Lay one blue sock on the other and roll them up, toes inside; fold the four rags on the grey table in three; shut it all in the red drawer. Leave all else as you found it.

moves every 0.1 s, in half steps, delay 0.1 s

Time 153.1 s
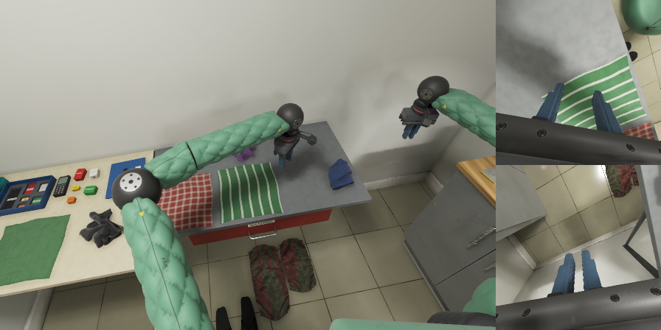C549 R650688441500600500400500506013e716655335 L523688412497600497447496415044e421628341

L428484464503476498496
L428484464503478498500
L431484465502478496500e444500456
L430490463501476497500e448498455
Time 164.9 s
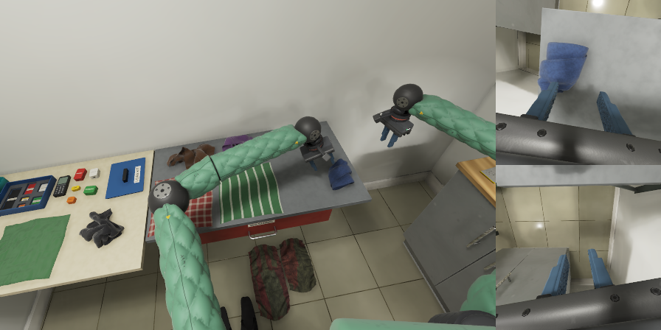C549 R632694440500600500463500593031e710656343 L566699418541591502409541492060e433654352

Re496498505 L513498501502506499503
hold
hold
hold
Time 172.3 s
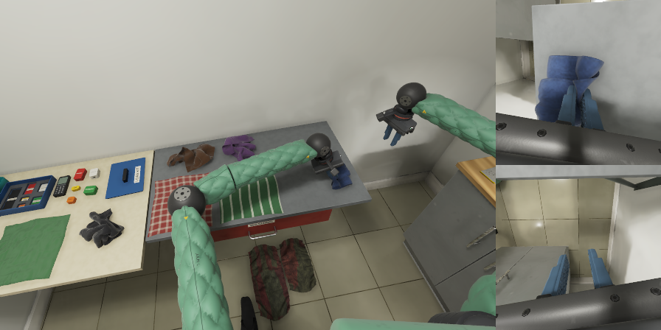C549 R634694441500600500463500593031e711655343 L578717417543590501410543498009e442666356

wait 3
L499496498499500503500
L494482499499500506500
L491466497499498510500
L489458498501496512500
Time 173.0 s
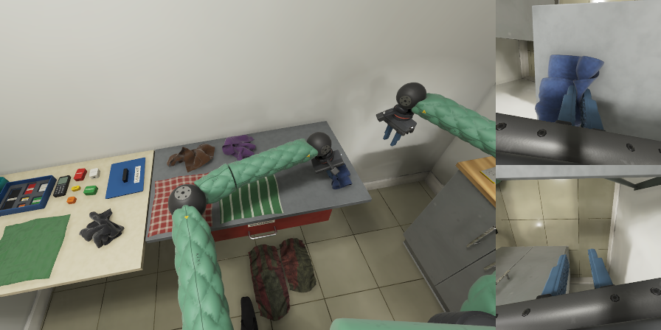C549 R634694441500600500463500593031e711655343 L577716417541591501409541497009e443665357

R498494497 L489456498499498513500
L489456498499498513500
L491456497499498513500
L489456498499498513500
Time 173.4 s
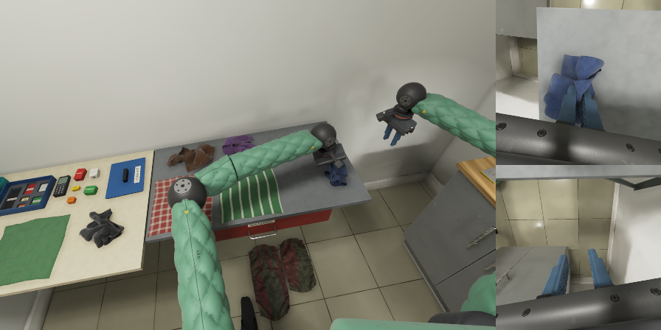C549 R634693441500600500463500593031e711655343 L575708417532595501406532495008e445655357

L489456498499496513500
L489456498501496512500
L489458498501498512500
L484456498499496510500e520468501
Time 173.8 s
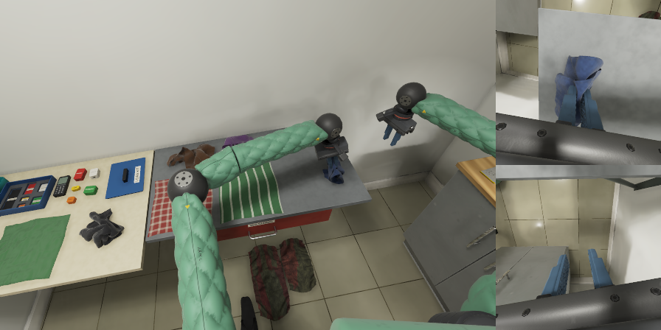C549 R634693441500600500463500593031e711655343 L573699417523597501403524493008e448647357

L483456499498494508500e513470498
L481456501500494507500
L480458499499494506500
L480456499499494506500
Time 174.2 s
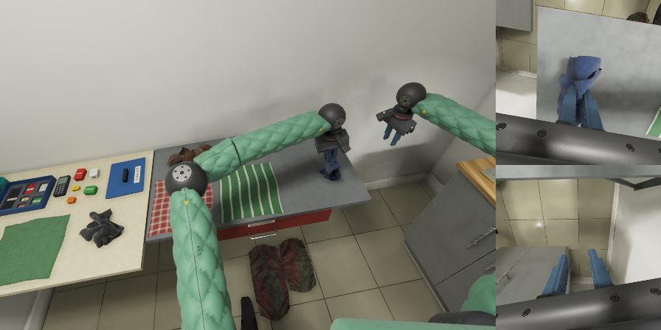C549 R634693441500600500463500593031e711655343 L570690418517599501402517489008e449638356

L481456501499494506500
L483458499499494506500
L481456501500494507500
L483456499500494507500
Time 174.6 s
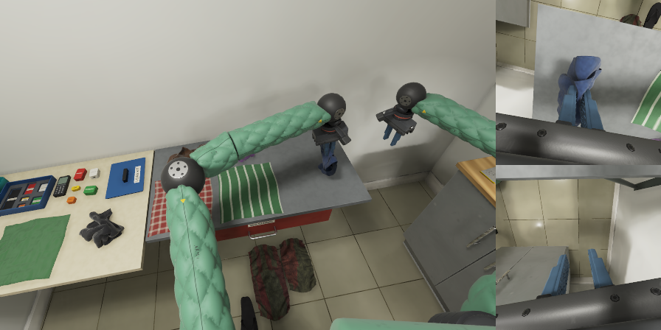C549 R634693441500600500463500593031e711655343 L566681418513599501402513485008e449632355

L482456498499494506500
L480458499499494506500
L479456502499492506500
L481456501499492506500
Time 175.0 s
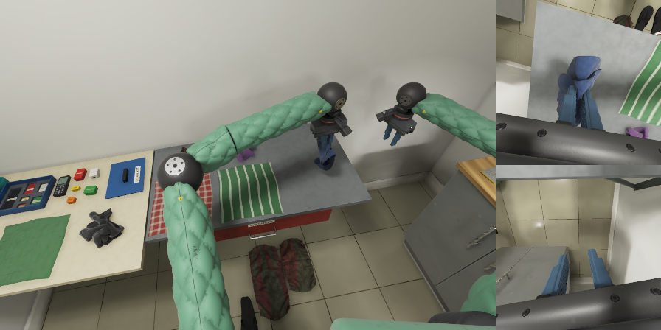C549 R634693441500600500463500593031e711655343 L562672418508600501402508480008e449626353

L482458498500494507500
L482456498500494507500e517476496
L480456499499494506500e518476498
L481456501499494506500
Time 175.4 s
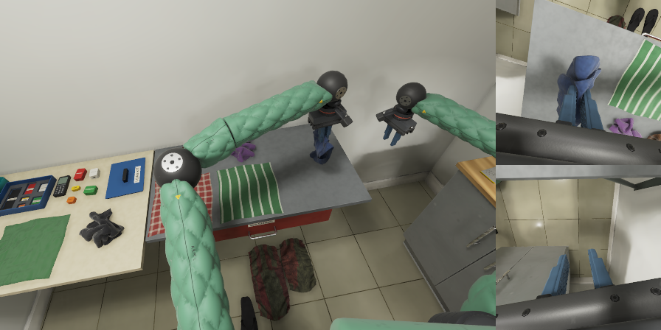C549 R634693441500600500463500593031e711655343 L558663419503600501403503475008e449620351

L483460499499494506500
L489474498
hold
hold
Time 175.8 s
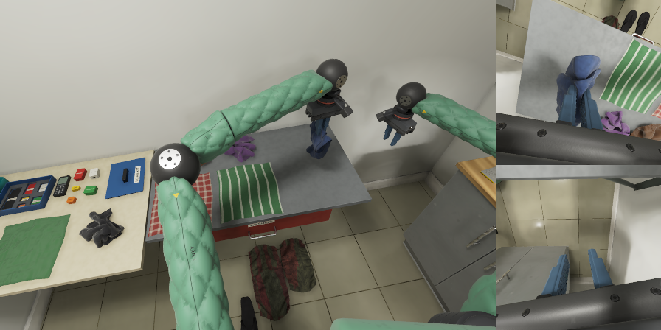C549 R634693441500600500463500593031e711655343 L555656419500600500404500472008e450615349

hold
hold
hold
hold
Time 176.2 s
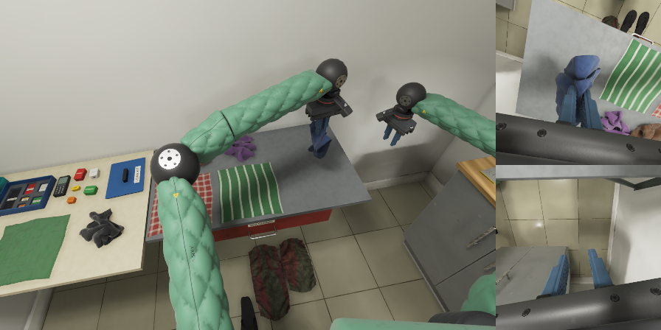C549 R634693441500600500463500593031e711655343 L555656419500600500404500472008e450615349

hold
hold
hold
hold
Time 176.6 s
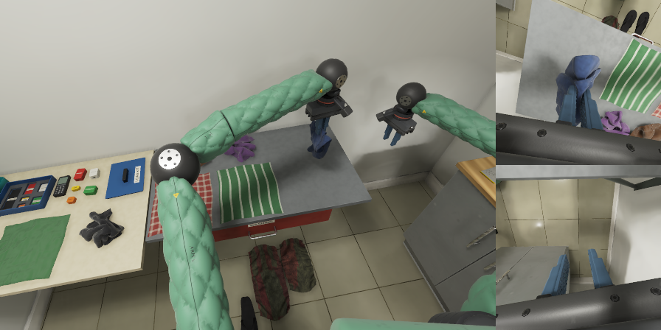C549 R634693441500600500463500593031e711655343 L555656419500600500404500472008e450615349

hold
hold
hold
L491496501500486500500
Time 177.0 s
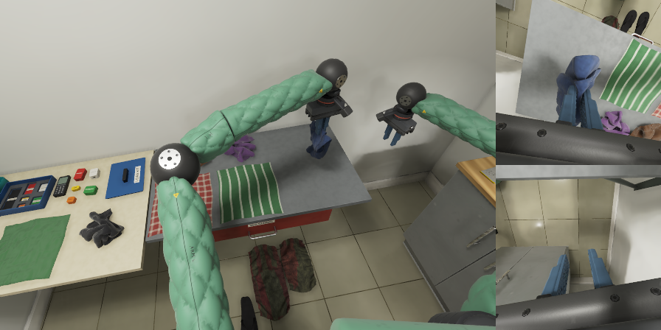C549 R634693441500600500463500593031e711655343 L555656419500600500404500472008e450615349

L484496506501472502500
L480494506501468502500
L482494505500470500500
L482494505500468500500
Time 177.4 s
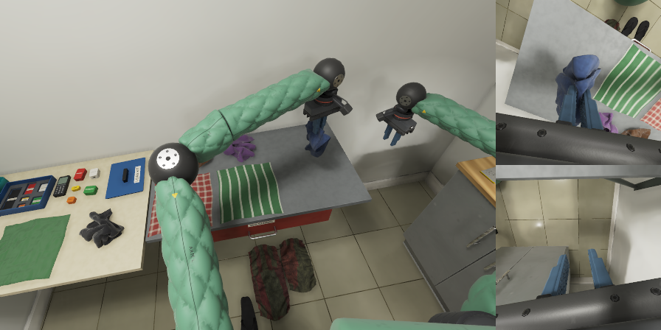C549 R634693441500600500463500593031e711655343 L552656421499600500410499457008e449614349

L482496505500468500500
L483496507500468500500
L483496507502468499500
L482494505502468499500
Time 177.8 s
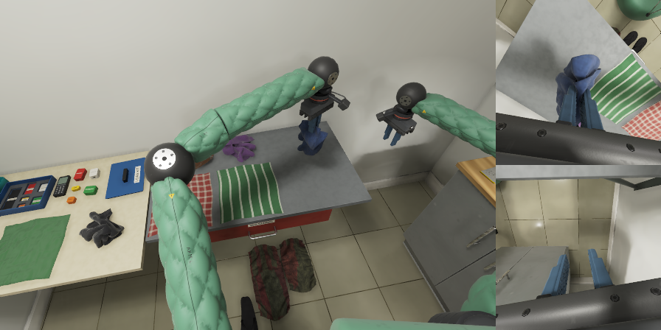C549 R634693441500600500463500593031e711655343 L549655423499600499423499436008e447613348

L482494505500470500500e511496502
L484496506500470500500
L484494506500468500500
L482494505502468499500
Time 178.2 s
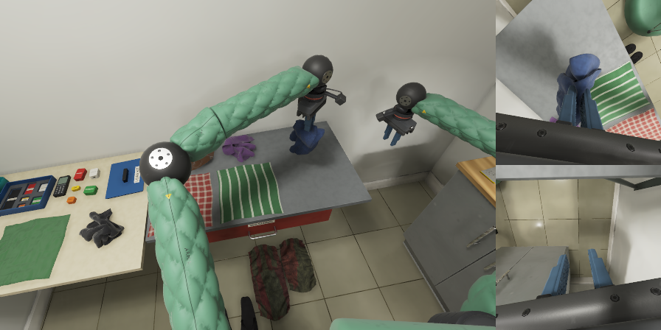C549 R634693441500600500463500593031e711655343 L545655424499600500440499420008e446610346

L482494505502470499500
L487496502500482500500
hold
L499498498
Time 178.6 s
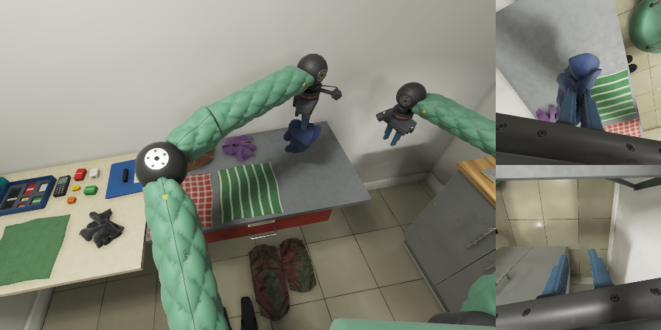C549 R634693441500600500463500593031e711655343 L542654426500600500457500410008e444609345

hold
hold
hold
R495496496499502503500
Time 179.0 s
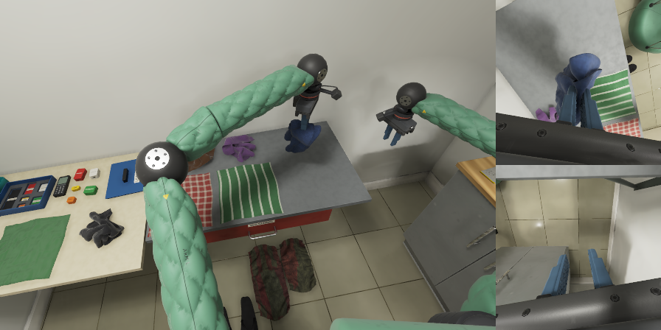C549 R634693441500600500463500593031e711655343 L542655426500600500457500410008e444609345

R491498494
R487500492499504506500 L498496497500498500500
R479500487497506509500
R474500483493506512500
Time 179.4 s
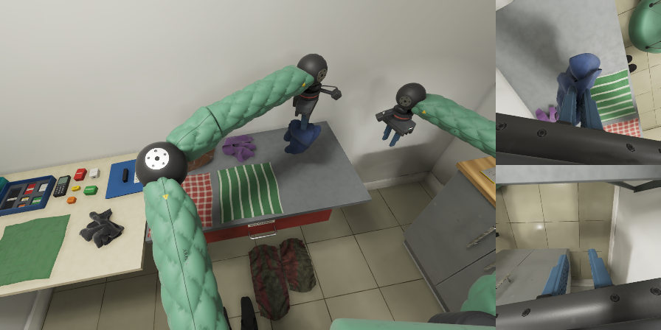C549 R632694440497600499465500594031e711656342 L542655426500600500457499410008e444609345

R469500482493508514500
R465500480493510514500
R460500476491512518500
R458498473489514519500
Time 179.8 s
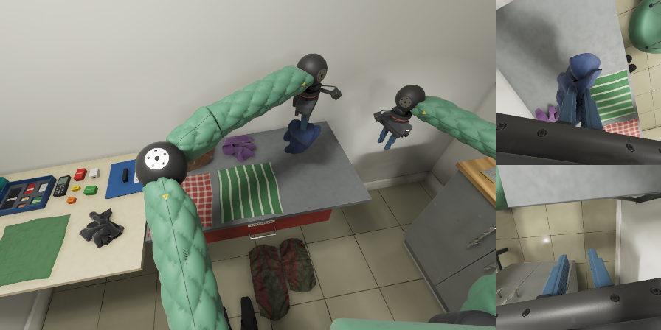C549 R626695437487599494471502596031e711657342 L542655426500600500457499410008e444609345

R454496471486516522500
R447494468482516524500
R446490466481518525500
R444486463479520526500
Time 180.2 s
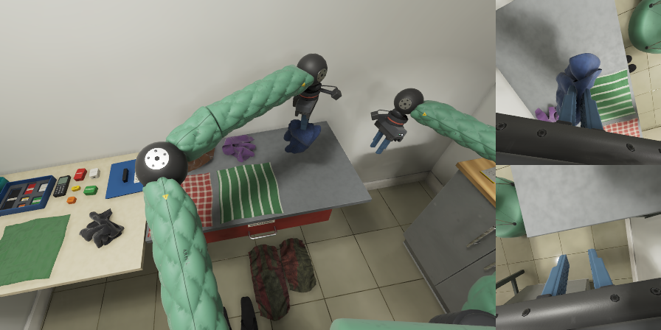C549 R616695431470594486481508598031e712658342 L542655426500600500457499410008e444609345

R442482460474522527500
R439476459470524527500
R439470459466524528500
R441464458464526529500
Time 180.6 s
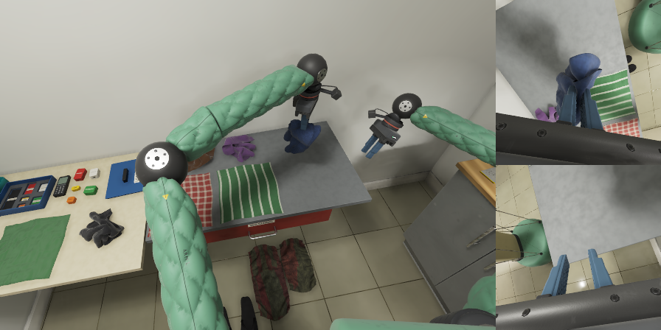C549 R603692423449583476495525597031e713660341 L542655426500600500457499410008e444609345

R440458456458528528500
R443450458454526528500
R447444463451526528500
R450440464446526527500e498520501
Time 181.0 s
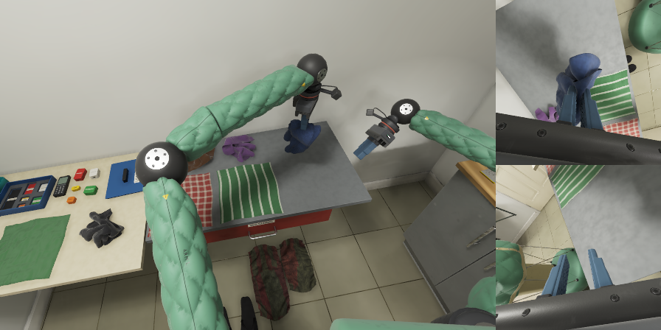C549 R591683414428561466505553584031e714662339 L542655426500600500457499410008e444609345

R455434468440524526500e498522501
R461430473436522523500e498518501
R467426479432522524500e501516497 L501496497
R473426484429520523500e502516496
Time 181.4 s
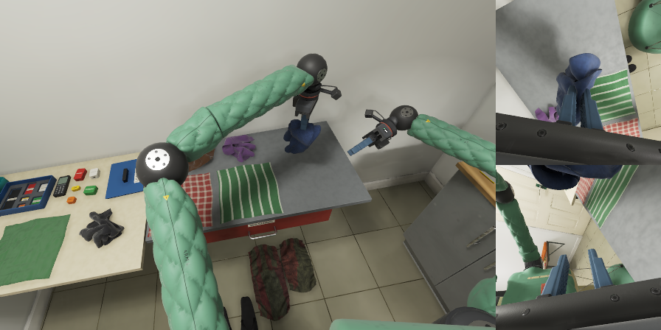C549 R581670408413529461505585552031e715665338 L542654426500600500457499410008e444609345

R478426493425516521500e502518496
R484426501422512521500
R491430508420510520500
R497436514418506518500
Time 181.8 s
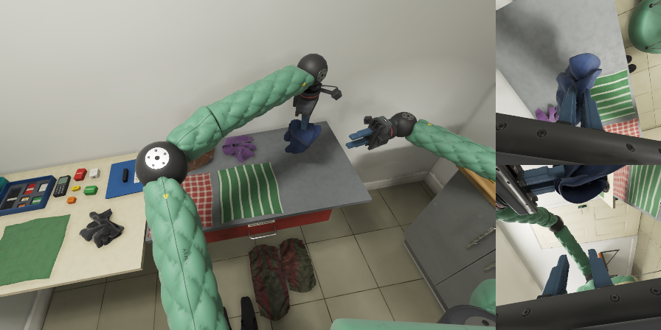C549 R576654407406493466494600497031e716668336 L542655426500600500457499410008e444609345

R502438521415502521500
R506444527412500520500e501520497
R509454532414498519500e501518497
R512464536412494520500e503518493
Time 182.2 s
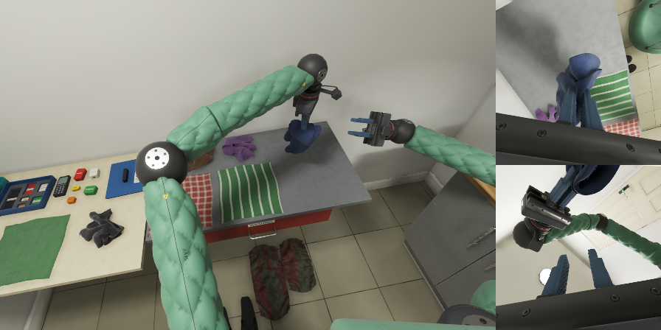C549 R576641411409463483480576439031e717670333 L542655426500600500457499410008e444609345

R513472537413490522500e501514497
R514484539412488523500e501510497
R515492540413486522500e501512497
R514498539416484522500e503512493
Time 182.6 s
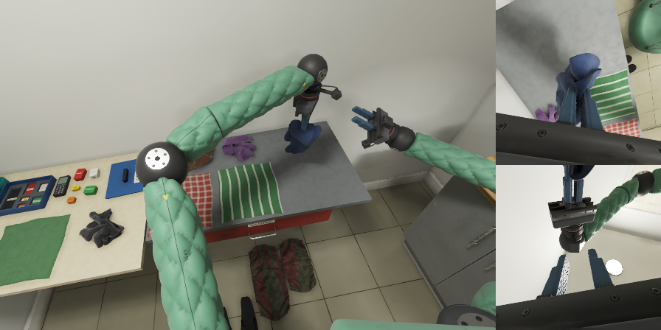C549 R580636420416446509479516404031e719672331 L542655426500600500457499410008e444610345

R512508536416482525500e499510498
R511520534417480527500e501510497
R508526531418480526500e499512498
R505530526421480526500e501508497
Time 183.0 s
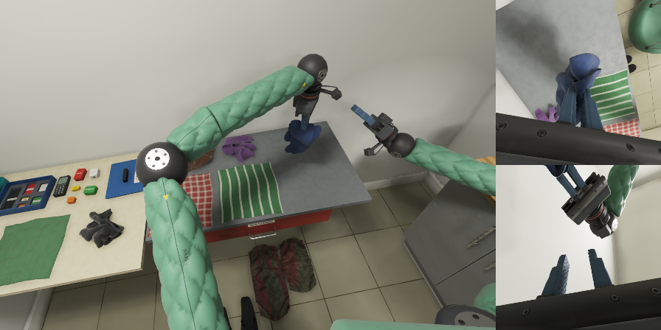C549 R582639429423446534496452413031e720673328 L542655426500600500457499410008e444610345

R502534518424480527500e501508497
R499538513424480527500e499510498
R497542509425478528500e501510497
R495542503428480529500e499510498
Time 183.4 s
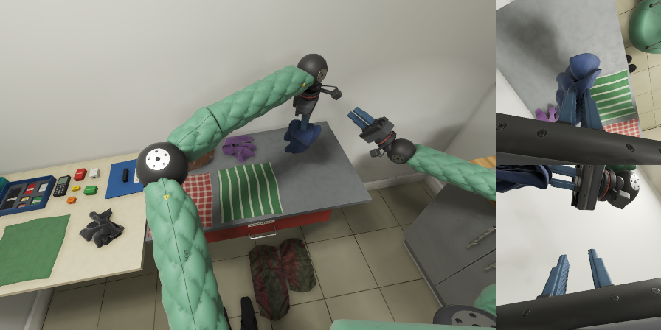C549 R583647434426457552521412457031e721674326 L542655426500600500457499410008e444610345

R491542497431480527500e501508497
R489542491435482524500e501508497
R489540488437482525500
R486536483440482526500
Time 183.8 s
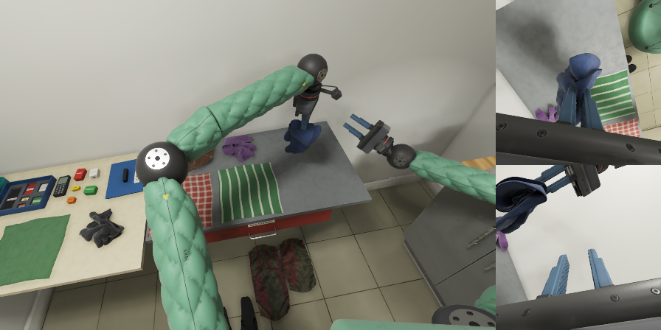C549 R582657434425472560543410511031e722674324 L542655426500600500457499410008e444609345

R484534479442484524500
R483530478447486521500
R482526476450486519500
R482524473451486521500
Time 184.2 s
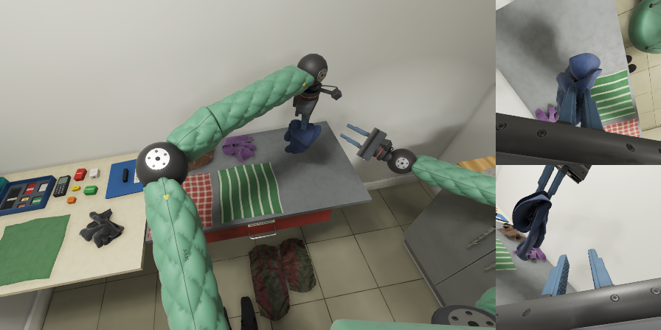C549 R580666431422484561554434552031e723673322 L542655426500600500457499410008e444609345

R483522475455488518500
R484518477460488515500
R486512476466490513500
R486512476467492515500
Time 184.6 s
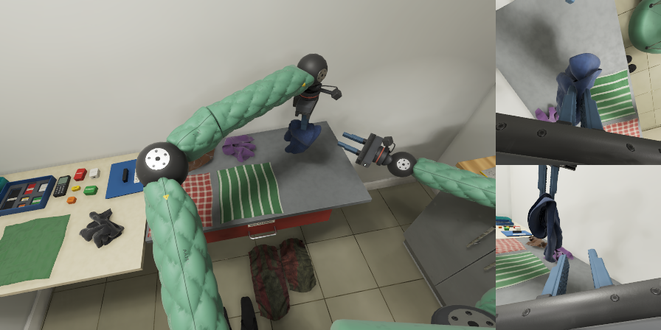C549 R577672426418494556555465576031e724673321 L542655426500600500457499410008e444610345

R488508479472492512500
R488506482475492509500
R489502483479494509500
R490500485483496507500
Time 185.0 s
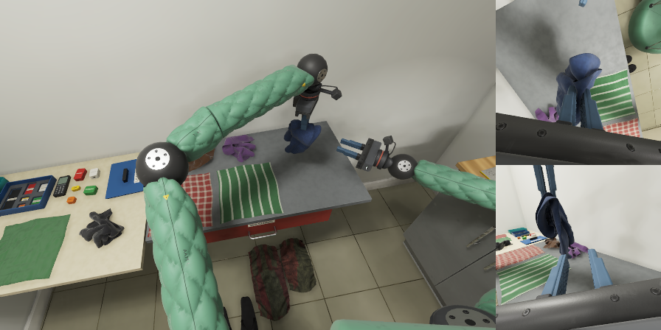C549 R575675422415498552552489585031e724674320 L542655426500600500457499410008e444610345

R492502488488496503500
R493498493492498503500
R495498496
hold
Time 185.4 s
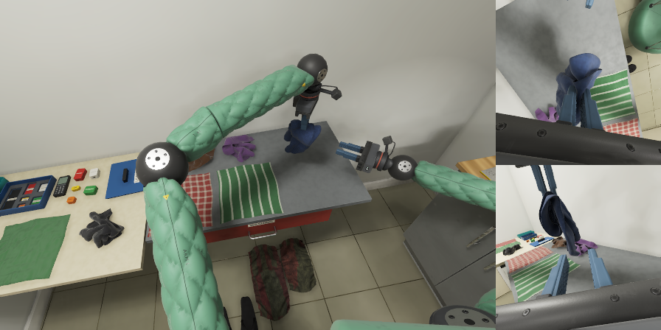C549 R574676419413500550550500587031e725674319 L542655426500600500457499410008e444610345

hold
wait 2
R495494496
R493494497
hold
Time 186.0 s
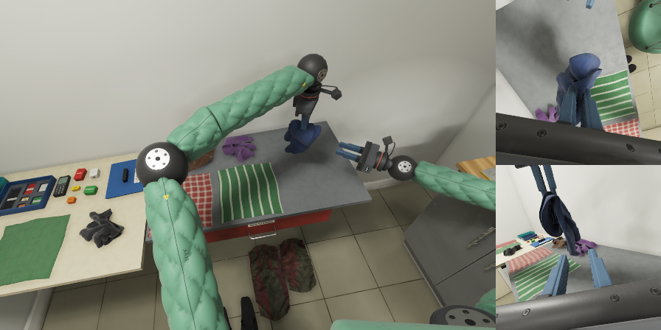C549 R574676419413500550550500587031e725673319 L542655426500600500457499410008e444610345

hold
hold
L489506524502490499500
L482516553502480499500
